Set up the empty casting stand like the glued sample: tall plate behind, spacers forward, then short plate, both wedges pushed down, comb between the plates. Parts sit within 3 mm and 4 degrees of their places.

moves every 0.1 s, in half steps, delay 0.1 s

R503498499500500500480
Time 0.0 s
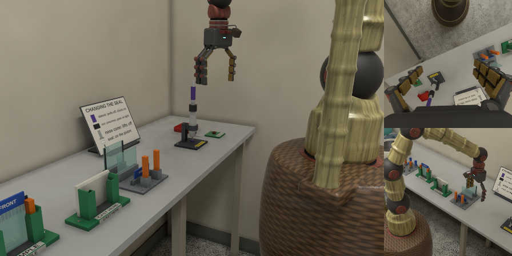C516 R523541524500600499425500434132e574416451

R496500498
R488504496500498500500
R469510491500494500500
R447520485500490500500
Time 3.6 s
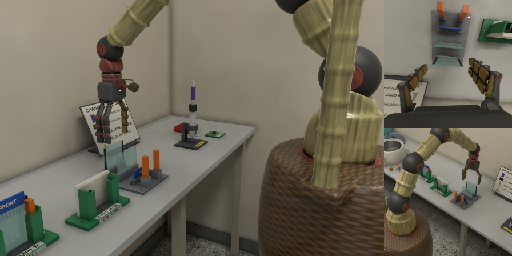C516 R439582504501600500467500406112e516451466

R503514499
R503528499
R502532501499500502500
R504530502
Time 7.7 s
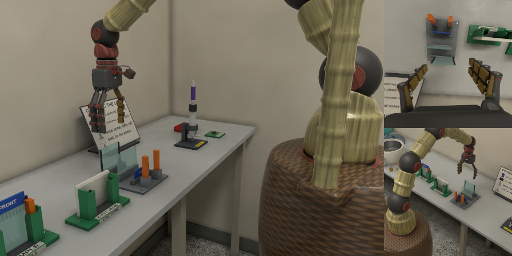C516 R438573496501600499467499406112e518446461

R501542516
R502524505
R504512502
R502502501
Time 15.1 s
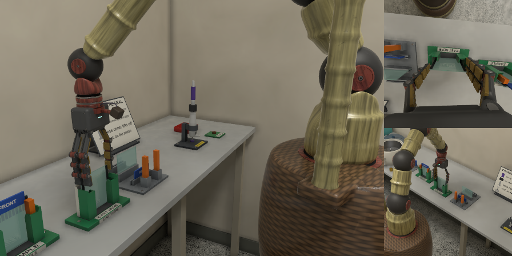C516 R440589445504600498466499406099e513447438

hold
hold
hold
hold
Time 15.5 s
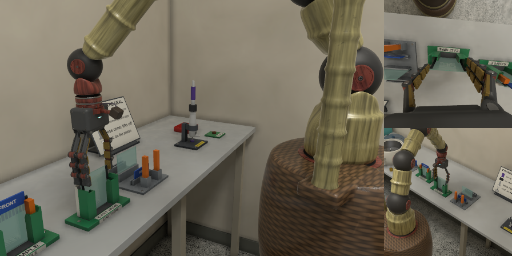C516 R440590446504600498467499406106e513448438

hold
hold
R503496499
hold
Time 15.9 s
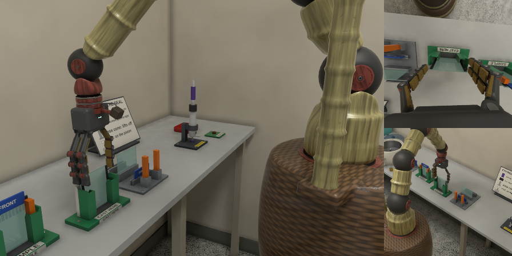C516 R440590445504600498467499406112e513447438

hold
R503486499
R504476502
R504464506
R507462517
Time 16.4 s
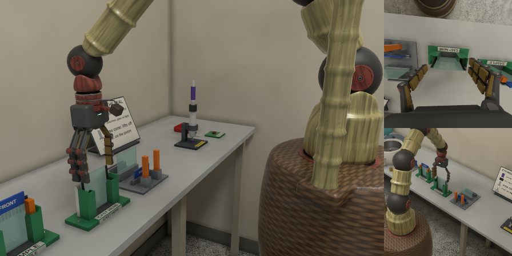C516 R440586446504600498467499406112e515445438

R512468539501500503500
R518478563
R525486584
R528492597
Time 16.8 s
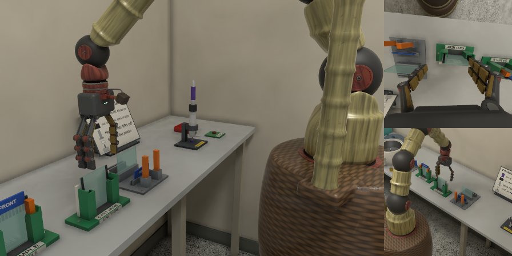C516 R442582455503600498467499406112e518443441

R529496604502500501500
R529496608
R529496608504500502500
R528496605
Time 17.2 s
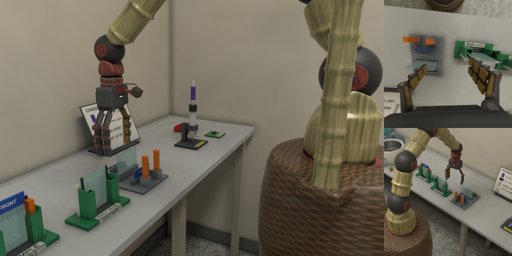C516 R447581477502600498467499406112e521442451

R527504594
R522510578501500503500
R516518553
R509518531
